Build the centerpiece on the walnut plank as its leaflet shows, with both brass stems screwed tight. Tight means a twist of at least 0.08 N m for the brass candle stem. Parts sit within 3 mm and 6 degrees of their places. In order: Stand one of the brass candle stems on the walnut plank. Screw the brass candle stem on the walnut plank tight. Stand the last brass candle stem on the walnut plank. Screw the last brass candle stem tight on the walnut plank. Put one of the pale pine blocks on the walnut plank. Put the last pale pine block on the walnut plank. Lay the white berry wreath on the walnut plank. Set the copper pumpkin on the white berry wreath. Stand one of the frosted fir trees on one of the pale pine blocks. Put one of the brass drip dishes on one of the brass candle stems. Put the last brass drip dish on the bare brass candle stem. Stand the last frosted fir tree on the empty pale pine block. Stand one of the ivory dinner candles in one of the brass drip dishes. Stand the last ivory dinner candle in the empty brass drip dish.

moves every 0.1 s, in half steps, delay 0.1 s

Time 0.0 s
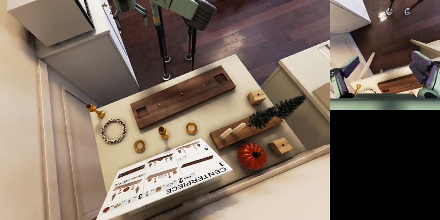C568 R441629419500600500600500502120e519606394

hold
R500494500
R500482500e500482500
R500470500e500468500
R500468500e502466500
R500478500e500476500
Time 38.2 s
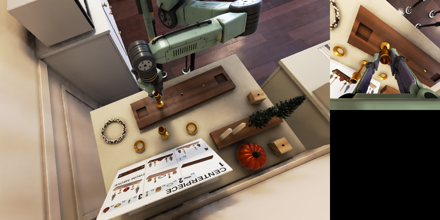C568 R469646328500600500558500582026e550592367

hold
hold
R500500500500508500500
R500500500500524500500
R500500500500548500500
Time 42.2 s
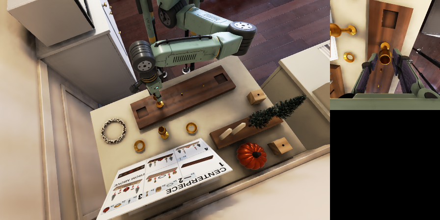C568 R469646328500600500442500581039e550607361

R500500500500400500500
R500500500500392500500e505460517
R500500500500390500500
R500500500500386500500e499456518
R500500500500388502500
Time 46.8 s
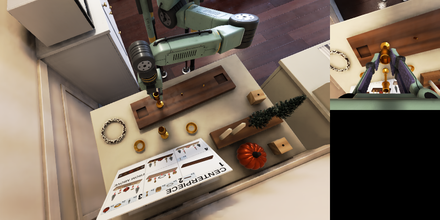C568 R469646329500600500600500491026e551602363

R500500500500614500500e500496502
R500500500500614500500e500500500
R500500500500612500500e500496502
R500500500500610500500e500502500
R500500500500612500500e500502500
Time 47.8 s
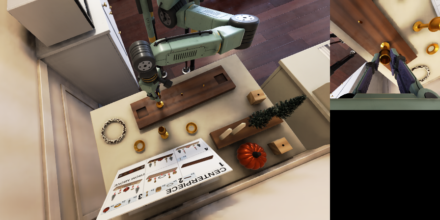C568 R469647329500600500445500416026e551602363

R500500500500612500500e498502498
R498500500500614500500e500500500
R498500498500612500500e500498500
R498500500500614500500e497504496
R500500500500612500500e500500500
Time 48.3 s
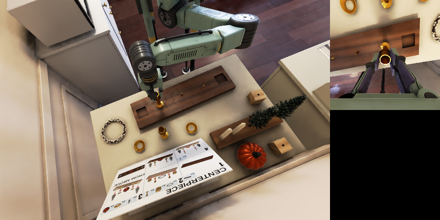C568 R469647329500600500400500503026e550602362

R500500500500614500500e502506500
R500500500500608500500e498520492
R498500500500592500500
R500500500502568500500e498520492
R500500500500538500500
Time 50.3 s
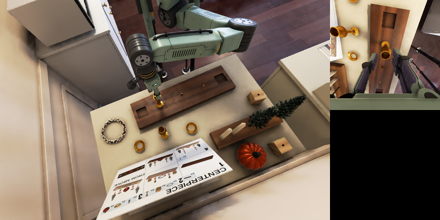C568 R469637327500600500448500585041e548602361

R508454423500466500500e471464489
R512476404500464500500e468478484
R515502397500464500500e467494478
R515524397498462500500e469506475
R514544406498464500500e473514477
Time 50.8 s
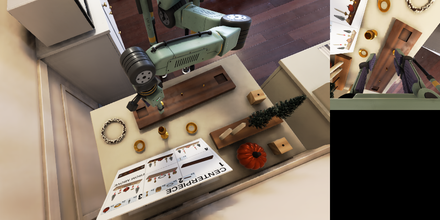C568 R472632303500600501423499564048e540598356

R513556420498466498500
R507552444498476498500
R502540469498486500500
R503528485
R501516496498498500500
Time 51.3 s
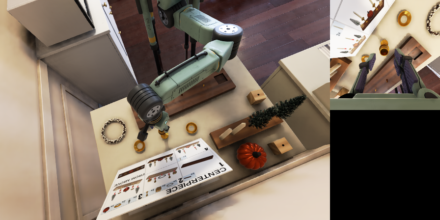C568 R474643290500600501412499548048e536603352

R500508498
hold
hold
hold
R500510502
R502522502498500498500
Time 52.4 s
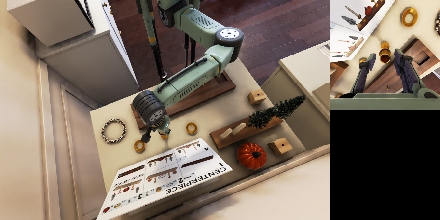C568 R474653290500600499412501548048e538607352

hold
hold
R500498500500500500468
hold
hold
hold
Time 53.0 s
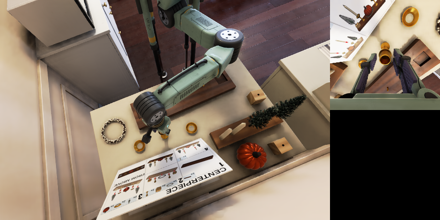C568 R474654290500600499412501548036e538608352

hold
hold
hold
hold
R500498500
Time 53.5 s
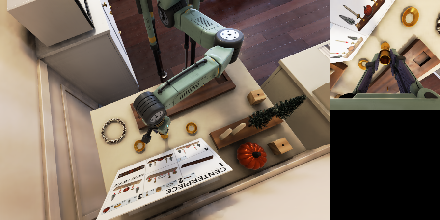C568 R474654290500600499412501548026e538608352

R500486500
R500472500
R500462500
R498460500
R500472502
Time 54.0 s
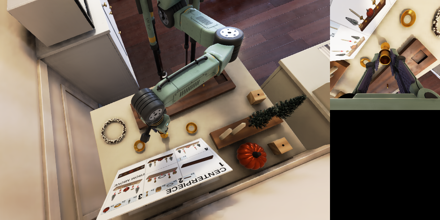C568 R474647290500600499412501548026e537605352

R500484500
hold
hold
hold
R508496511500494500500
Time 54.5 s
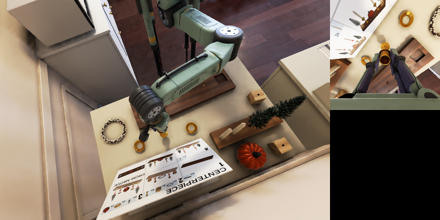C568 R474645290500600499412501548026e537604352

R521490523500488500500e524488518
R537482542500480500500e543484534
R552474559500472502500e558484548
R562470569500466502500e567482560
R570468576502462500500e568480568
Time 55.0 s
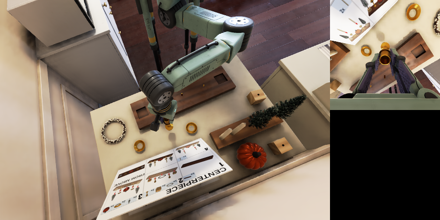C568 R485640302500600498404500529026e549601362

R570470580502460500500e565482573
R568472579502460500500e559486576
R566480577502462500500e556488581
R568486579502462500500e555492587
R569496582502460502500e555498595
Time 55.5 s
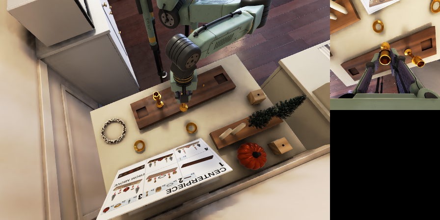C568 R502635322501600499400500494026e565597383

R572504588502460502500e553504606
R570508588502462500500e546504611
R570512586502462500500e532482626
R562516580502464500500e522480624
R554516571502468500500e516498605
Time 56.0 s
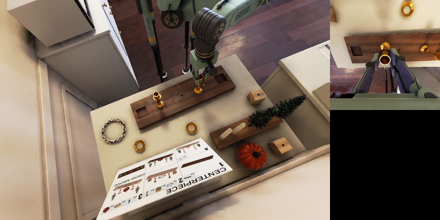C568 R520637345500600499408500460026e576595414

R540516551500476500500e510510573
R524514530500484500500
R511510512502492500500
R505506505502496500500
hold
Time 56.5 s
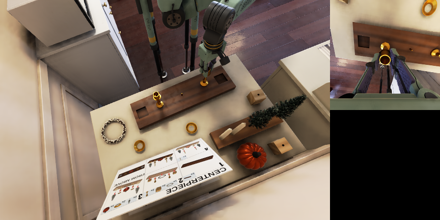C568 R526641353501600500414500448026e577598425

R500500500
hold
hold
R500508500500500498500
R500518500
R500522500
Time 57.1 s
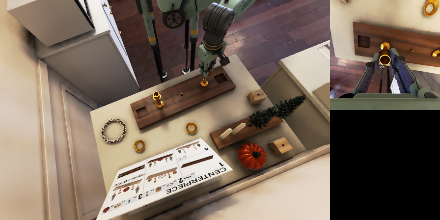C568 R527643353502600499415501448026e578598425

R498520500
R500514500
R500510500
hold
hold
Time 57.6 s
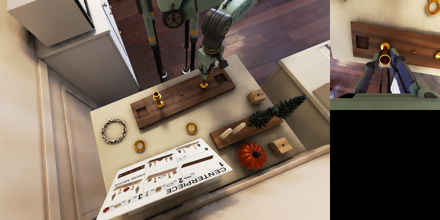C568 R526646353502600499415501448026e578600425

R500502500500512502500e500502502
R500502500502530502500
R500502500502562502500e504510497
R500502500502594502500e504512497
R500502500500608502500e506530491
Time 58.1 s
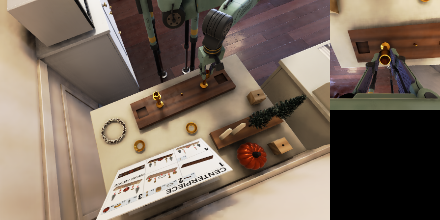C568 R526646353501600500401501487026e579602424

R500502500500608502500e509544484
R500502500500584500500
R500502500500558500514
R500502500500528500513
R500502500500510500500
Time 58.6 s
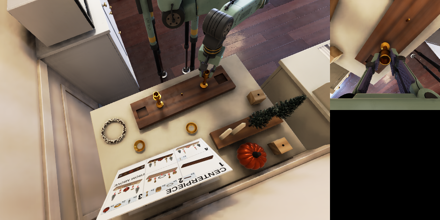C568 R526646353500600500414500550031e580610421

hold
R500500500500498500500
R500500500500484500500e499490504
R500500500500466500500
R500500500500438500500e495466515
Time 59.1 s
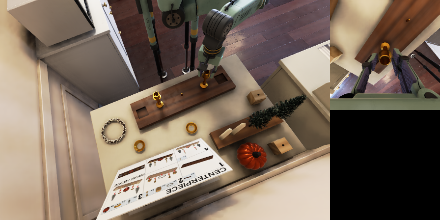C568 R526646353500600500409500541039e580609421

R500500500500410500500
R500498500500396500500e488446523
R502498500500390500500
R500498500500388500500e484444523
R500500500498390500500
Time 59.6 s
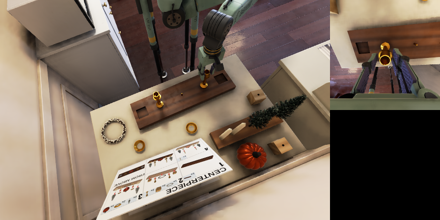C568 R526646352501600500412501452039e577596426

R500500502498388500500e492478514
R500500500500390502500e500500502
R500500500500388502500e498496502
R500500500500390500500e500502500
R500498500500388498500e500498500
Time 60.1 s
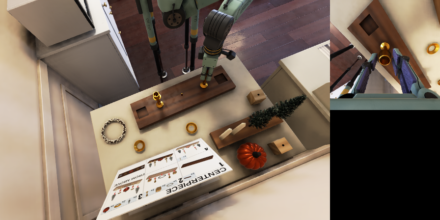C568 R527646353500600500495500400039e576592428

R500498500500390500500e500500500
R500500500500390500500e502502502
R500500500500388500500e501498504
R500500500500388500500e500500498
R500500500500388500500e498496500
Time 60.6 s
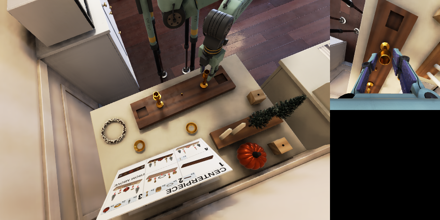C568 R527646353500600500582500442039e575592428

R500500500500388500500e500500500
R500498500500388500500e502502500
R498500498498390500500e498496502
R500500500500390500500e500502500
R500500500500388500500e500500500
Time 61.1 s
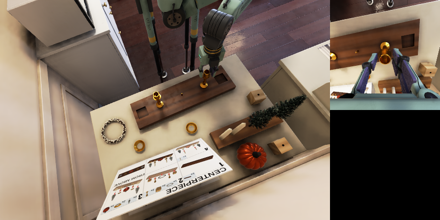C568 R526646353500600500592500540039e575592428

R500498500500390500500e500500500
R500500500500390500500e502502500
R500500500500400500500e500500500
R500500500500424500500
R500500500500450500500e500500502
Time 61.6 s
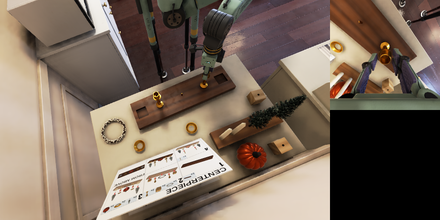C568 R526646353500600500527500596039e575591428

R500500500500474500500
hold
hold
hold
R500500500500500500477
hold
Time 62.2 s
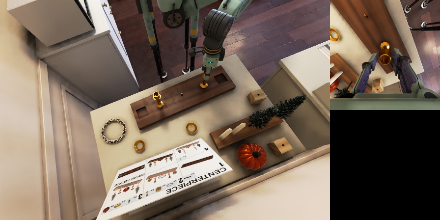C568 R526646353500600500515500599039e575591428

hold
hold
hold
hold
hold
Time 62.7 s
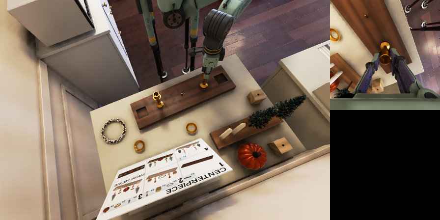C568 R526646353500600500515500599026e575591428

hold
R500500500500508500500
R500500500500524500500
R500500500500550500500
R500500500500578500500
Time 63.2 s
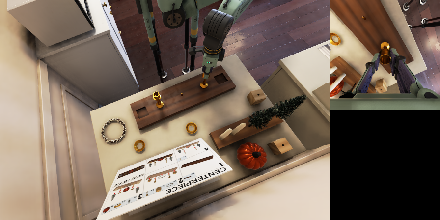C568 R526646352500600500533500594026e576594427

R500500500500596500500
R500500500500606500500e507522493
R500500500500612500500e504512497
R500500500500612500500e500500502
R502500500500610500500e502508498
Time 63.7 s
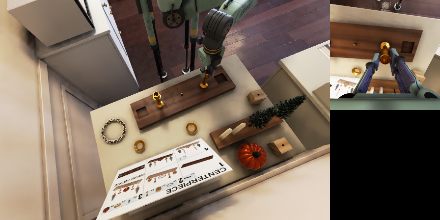C568 R526646353500600500596500527026e578601424

R502500500500610500500e500500502
R502500500500612500500e498496500
R502500500500612500500e498496500
R502500500502610500500e498494500
R502500500502610500500e501504496
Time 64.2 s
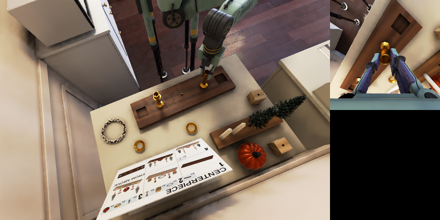C568 R526646353500600500574500433026e578601425

R502500500500612500500e500502498
R502500498500612500500e502504498
R502500498500612500500e498496500
R502500498500610500500e498494502
R502500498500612500500e500500500
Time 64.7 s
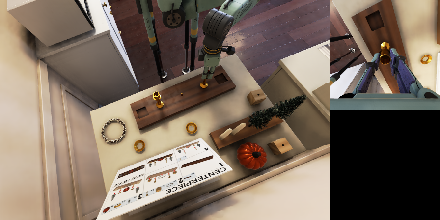C568 R526646353500600500480500402026e578601425

R502500498500610500500e501506496
R502500498500612500500e499502496
R502500498500612500500e498494500
R500500498500612500500e500500498
R500500498500612500500e498494498
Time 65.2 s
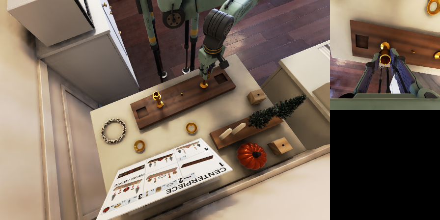C568 R526646353500600500407500464026e579602424

R500500498500612500500e503510493
R500500498500606500500e507532484
R500500498500592500500
R500500498500562500500
R500500500500536500514e503516493
